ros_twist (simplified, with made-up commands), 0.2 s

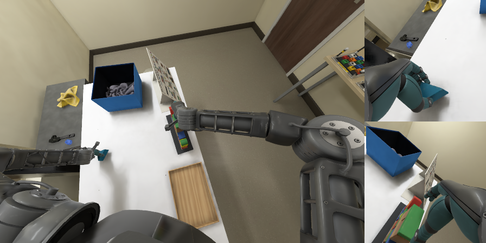R 459 121 303, 1 -1 -100, 81 59 0, 96, tips 15 -9 124, 24 102 126, 6 102 125, -10 40 65. L 138 575 55, 0 -20 -98, -5 -98 20, 31, tips 15 -26 123, 26 -71 125, 6 -72 125, -10 -40 60. Base. Head 17 69. Camera 213 17 903, 35 11 -93, 30 -95 0

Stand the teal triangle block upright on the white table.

right_twist: {linear: {x: 0.000, y: 0.000, z: 0.000}, angular: {x: 0.00, y: 0.00, z: 0.00}}
right_gripper: {position: 0.095}
right_thumb: {thumb_x: 0.000, thumb_y: 0.000, thumb_z: 0.000}
right_index: {index_x: 0.000, index_y: 0.000, index_z: 0.000}
right_middle: {middle_x: 0.000, middle_y: 0.000, middle_z: 0.000}
right_ring: {ring_x: 0.000, ring_y: 0.000, ring_z: 0.000}
left_twist: {linear: {x: 0.109, y: -0.039, z: 0.044}, angular: {x: 0.45, y: -0.02, z: 0.00}}
left_gripper: {position: 0.016}
left_thumb: {thumb_x: -0.005, thumb_y: 0.028, thumb_z: 0.020}
left_index: {index_x: 0.001, index_y: -0.016, index_z: 0.010}
left_middle: {middle_x: -0.001, middle_y: -0.020, middle_z: 0.013}
left_ring: {ring_x: 0.000, ring_y: -0.003, ring_z: -0.007}
cmd_vel: {linear: {x: 0.000, y: 0.000}, angular: {z: 0.00}}
head: {pan: 0.00, tilt: 0.00}
